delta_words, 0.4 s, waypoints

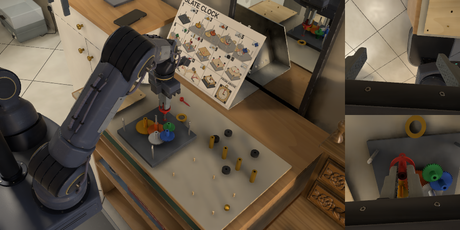R -20 809 848, 1 100 0, 65 0 -76, 13. L -392 576 1096, 0 100 0, 65 0 -76, 110. Base. Camera 914, 1 71 70, 100 -1 0

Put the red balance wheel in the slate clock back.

R down 5 close 13 L right 0 tipaway 0 B500500500
